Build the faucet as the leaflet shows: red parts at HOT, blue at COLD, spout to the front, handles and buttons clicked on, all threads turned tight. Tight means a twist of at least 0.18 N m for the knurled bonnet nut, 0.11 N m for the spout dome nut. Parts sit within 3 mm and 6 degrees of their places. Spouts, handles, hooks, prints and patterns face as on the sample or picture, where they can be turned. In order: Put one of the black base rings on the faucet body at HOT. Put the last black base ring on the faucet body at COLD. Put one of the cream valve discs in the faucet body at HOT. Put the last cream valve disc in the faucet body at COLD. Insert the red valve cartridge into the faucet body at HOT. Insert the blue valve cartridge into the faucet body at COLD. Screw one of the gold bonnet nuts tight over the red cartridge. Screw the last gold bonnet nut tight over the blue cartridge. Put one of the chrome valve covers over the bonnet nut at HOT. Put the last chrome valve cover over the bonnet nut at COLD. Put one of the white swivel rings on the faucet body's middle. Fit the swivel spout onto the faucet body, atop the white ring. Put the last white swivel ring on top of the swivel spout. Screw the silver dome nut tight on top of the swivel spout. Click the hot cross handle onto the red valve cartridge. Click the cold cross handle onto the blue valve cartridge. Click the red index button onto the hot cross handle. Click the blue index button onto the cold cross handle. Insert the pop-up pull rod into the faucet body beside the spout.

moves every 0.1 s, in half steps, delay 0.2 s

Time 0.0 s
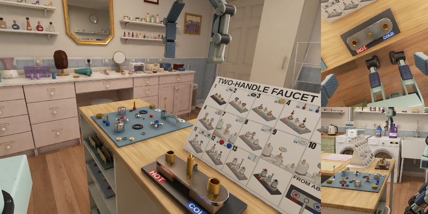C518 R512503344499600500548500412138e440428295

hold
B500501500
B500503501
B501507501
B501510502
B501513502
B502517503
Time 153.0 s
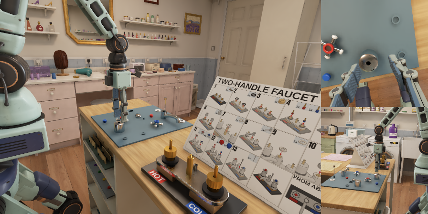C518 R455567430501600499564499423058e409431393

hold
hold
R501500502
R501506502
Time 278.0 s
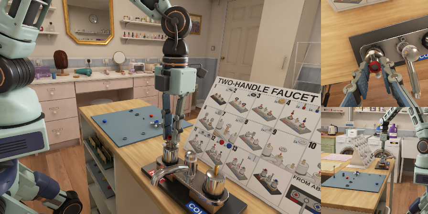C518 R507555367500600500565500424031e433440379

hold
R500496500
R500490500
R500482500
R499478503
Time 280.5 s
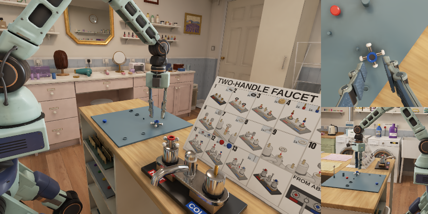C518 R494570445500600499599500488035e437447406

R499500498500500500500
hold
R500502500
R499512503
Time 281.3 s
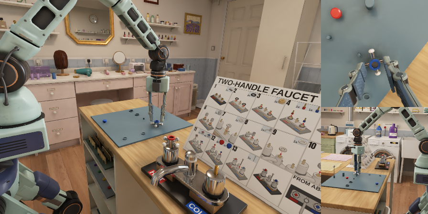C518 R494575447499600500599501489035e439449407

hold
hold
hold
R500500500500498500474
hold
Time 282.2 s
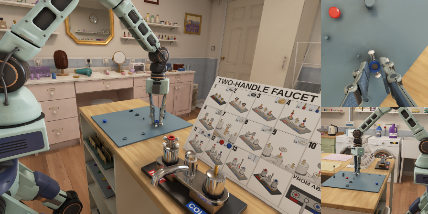C518 R494576447500600500600500490021e439449408

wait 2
R500498500
R500492500
R500482500
R500470500
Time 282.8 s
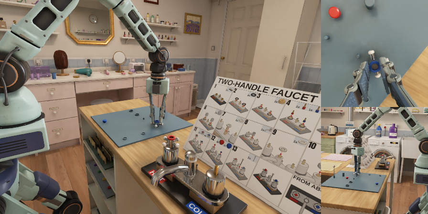C518 R494575447500600500600500490021e439449407

R504460488
R513452465
R522452439500508500500
R525458423500518500500
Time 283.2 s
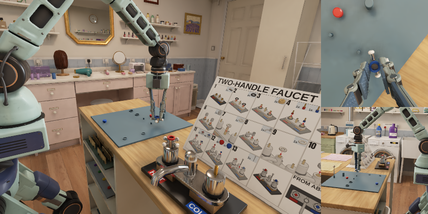C518 R495567443500600500600500490021e436445404

R530466412500524500500
R532470404498524501500
R533470398498522501500
R534470397500520500500
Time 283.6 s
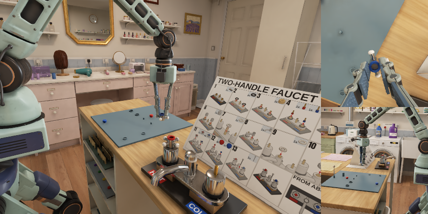C518 R502559424500600500597500474021e433441396

R536470396499520498500
R535470399498520501500
R534470400498520501500
R535472399500522500500
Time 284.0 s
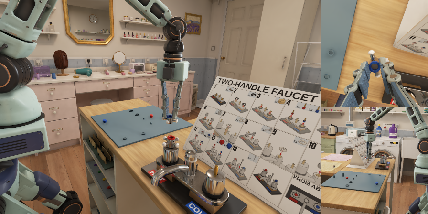C518 R510552402500600500592500460021e433440388

R534474397499522498500
R534478397499522498500
R536484396499522498500
R536490396498520501500
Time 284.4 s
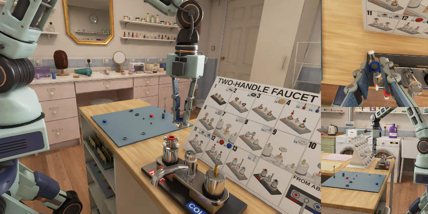C518 R517546380500600500584500445021e436442381

R536494396498520501500
R536496396499520498500
R533498395499520498500
R534498397499520498500
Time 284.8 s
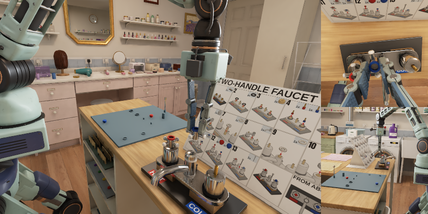C518 R526545357499600500574501433021e444447374

R529504418499516498500
R517514450499510498500
R509516477
hold
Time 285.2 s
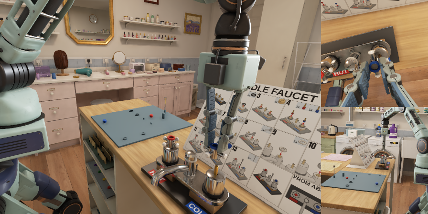C518 R531546339500600500566501425021e451454366

hold
hold
hold
R500500500
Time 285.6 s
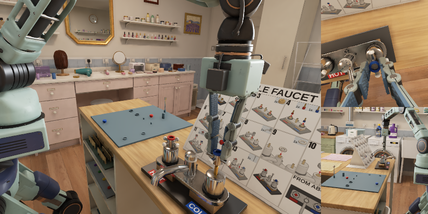C518 R532547338500600500565500424021e451455366

R500504500
R500506500
R502508499
R503508501
R501510502
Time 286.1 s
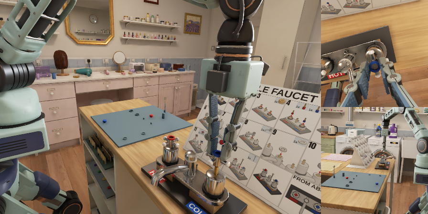C518 R532548338500600500565500424021e452455366

R500508500
R500506500
R500506500
hold
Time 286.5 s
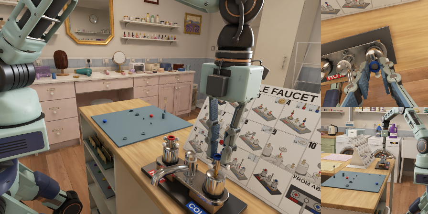C518 R532550338500600500565500424021e452456366

hold
hold
R500504500
R500510500
R500518500
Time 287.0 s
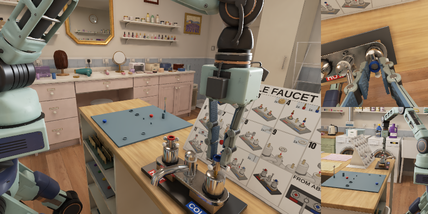C518 R532551338500600500565500424021e452456366

R500520500
R500522500
R500522500
R500528500
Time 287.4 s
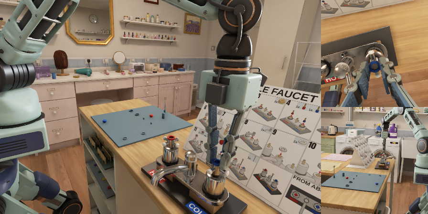C518 R532554338500600500565500424021e453457366

R500534500
hold
hold
R498516501
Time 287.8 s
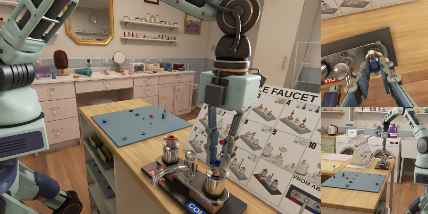C518 R532554338501600500565499424021e453457366

R498504501
R498500501
R498500501501500502510
hold
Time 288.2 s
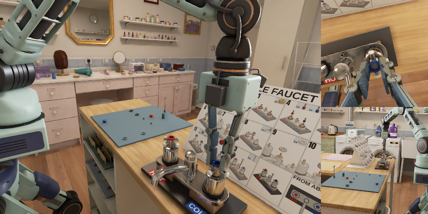C518 R532554338501600500565499424021e453457366

hold
hold
hold
R500496500
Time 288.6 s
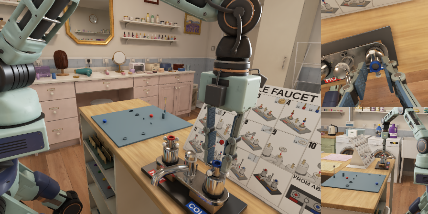C518 R532554338500600500565500424031e453457366

R500490500
R500482500
R499476503
R495472521
R485474546
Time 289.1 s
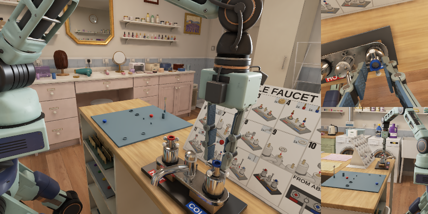C518 R532551339500600500565500424031e452456366

R476484574
R471496592
R468504599
R467510602
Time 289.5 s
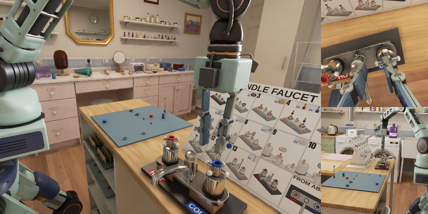C518 R528547351500600500565500424031e446449373

R467512602
R468512599
R467514597
R468516599
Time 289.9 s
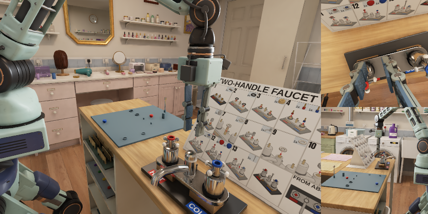C518 R521549373500600500565500424031e439444382

R468516599
R468518599
R468518599
R469518601
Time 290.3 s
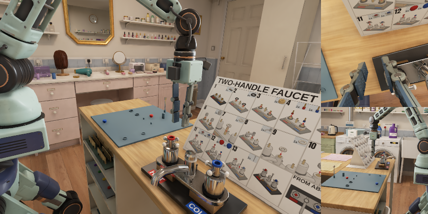C518 R513553394500600500565500424031e435441389

R467520597
R468520599
R468520596
R468520596
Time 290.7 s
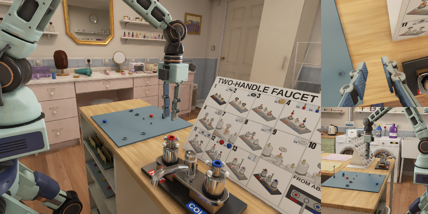C518 R506557416500600499565500424031e433442397

R468522599
R468524599
R468524596
R468526596
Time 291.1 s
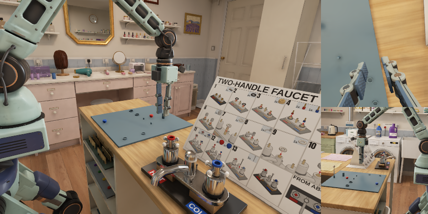C518 R499562438500600499565500424031e433444406

R470528595
R469530593
R470530591
R472528587
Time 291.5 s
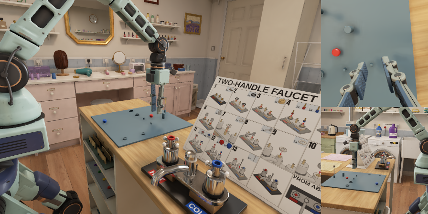C518 R492568458500600499565500424031e433449417

R481526561
R491520533
R496512512
hold
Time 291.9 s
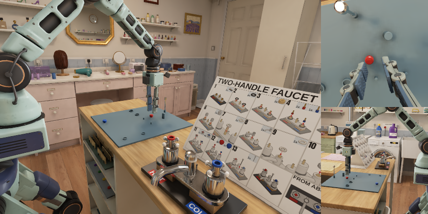C518 R486574474500600499565499424031e434455425

hold
hold
R500512500
R499522503
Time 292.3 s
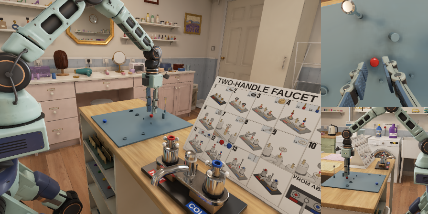C518 R486575475500600500565500424031e434455425

R499524503
R500516500502500499500
R500508500
hold
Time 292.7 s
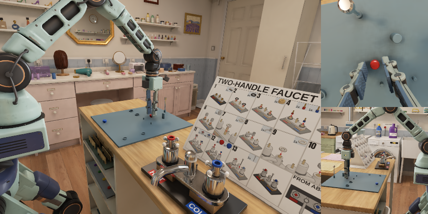C518 R486579475500600500565500424031e435456426

hold
hold
R499500498500500500477
hold
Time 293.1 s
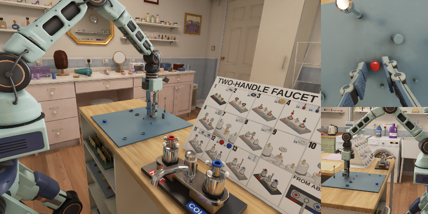C518 R486579475500600500565500424031e435457426

R500500500
hold
hold
hold
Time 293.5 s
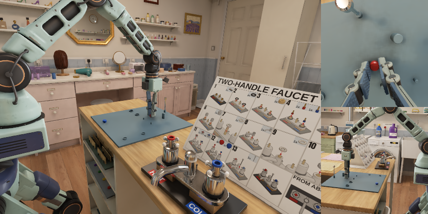C518 R486579475500600500565500424018e435456426

hold
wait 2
R500494500
R500488500
R500478500
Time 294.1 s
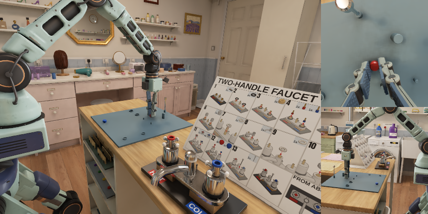C518 R486579475500600500565500424017e435456426

R502470496
R504460478
R509454453
R514456428
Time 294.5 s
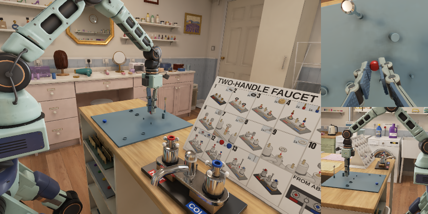C518 R486572473500600500565500424017e433453423

R518462408
R519466400
R518470398
R518472398
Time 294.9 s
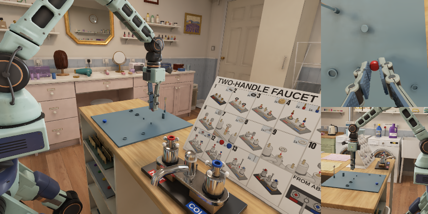C518 R490564455500600501565500424017e430445411

R521472399
R521472399
R518474398
R520472397
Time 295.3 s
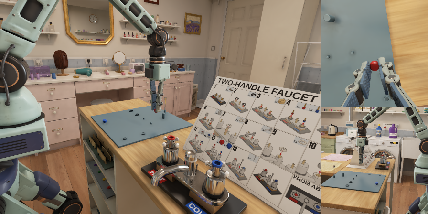C518 R494557433500600501565501424017e428439400

R520472397
R519476400
R521476399
R521478399
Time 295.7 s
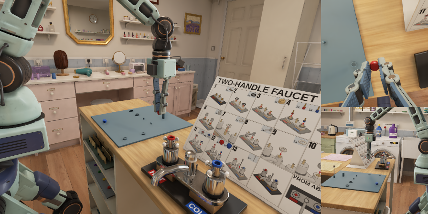C518 R499551410500600501565501424017e425436392

R520482397
R520486394
R520488394
R521490399
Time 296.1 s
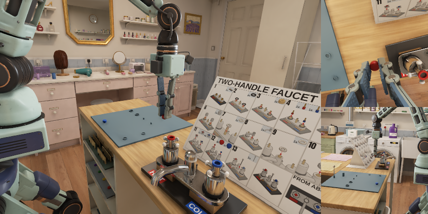C518 R503547388500600501565501424017e426436385

R518496408
R513506433497500499500
R506516467
R502512489
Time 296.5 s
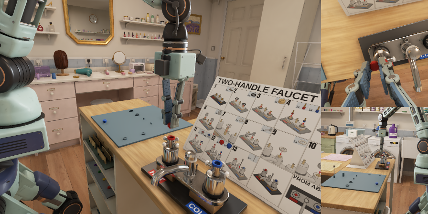C518 R507547368500600501565501424017e429438380

R501504497
R500500500
hold
hold
R500502500
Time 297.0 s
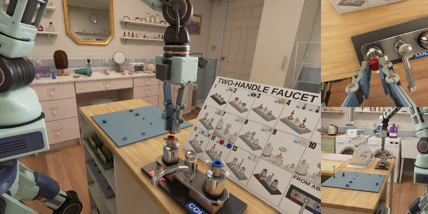C518 R508548367500600500565500424017e430438379

R499506498
R498508497
R499508498
R498508501
R498510501
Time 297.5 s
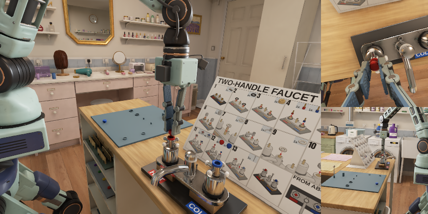C518 R508549366500600500565500424017e431438379

R500508500
R500506500
hold
hold
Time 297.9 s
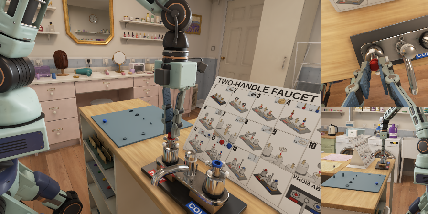C518 R507551366500600500565500424017e431439379

hold
R500504500
R500510500
R500518500
R500526500
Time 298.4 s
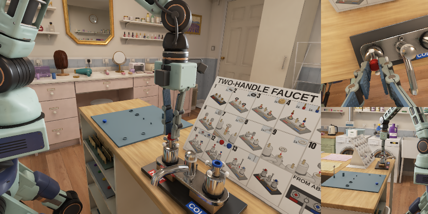C518 R507552366501600500565500424017e431439379

R500530500
R501532502
R501534502
hold
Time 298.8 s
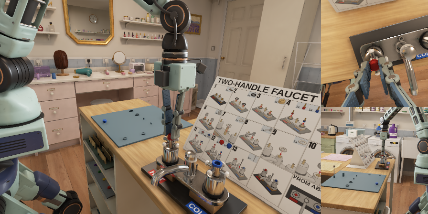C518 R507552366501600500565499424017e432439379

hold
R498518501
R498504501
R498502501
R498502501501500502510
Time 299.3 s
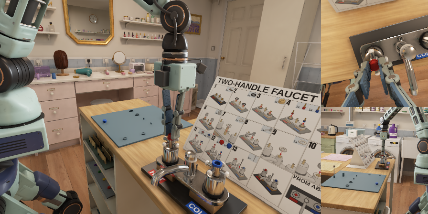C518 R507552366501600500565499424017e431439379

hold
R500500500
hold
hold
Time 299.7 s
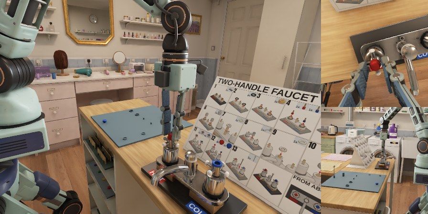C518 R507552367500600500565500424028e431439379

R500496500
R500490500
R500482500
R498478504
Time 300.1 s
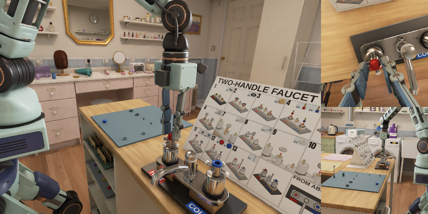C518 R507551366500600500565500424028e431439379

R485476520
R466480540500500500504
R447492560
R433508576
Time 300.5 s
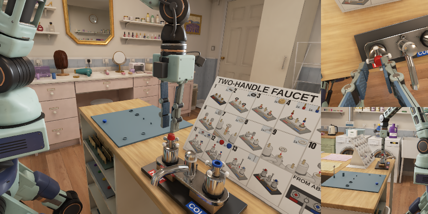C518 R504546371500600500565500424028e426436380

R428518583
R428520580
R430522581
R430522581
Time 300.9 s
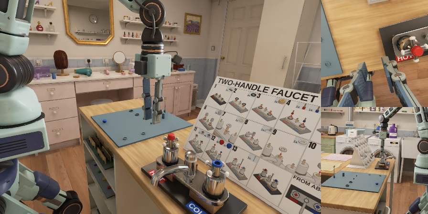C518 R488549388501600500565500424032e414431384

R430522579
R430522581
R431522580
R431524580
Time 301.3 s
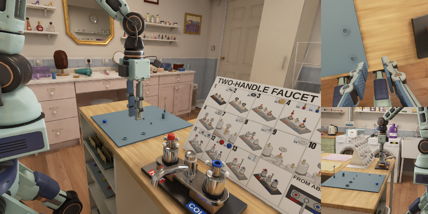C518 R473554405501600500565499424032e406429386

R430526579
R430528581
R431528580
R430532579
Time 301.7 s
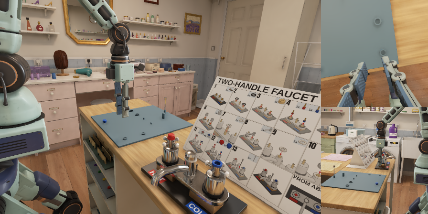C518 R457560423501600499565499424032e403429388

R432536578
R435538578
R435538575
R439534570
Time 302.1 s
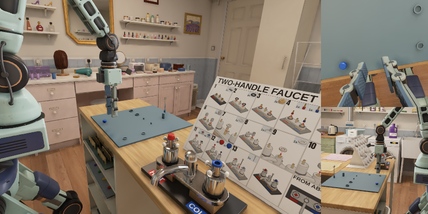C518 R442567440501600499565499424032e405431396

R457530551
R476524528
R490514510
R498504501
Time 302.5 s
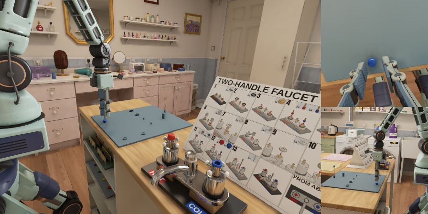C518 R432574451500600499565499424032e408433405

hold
hold
R502512499
R501522497
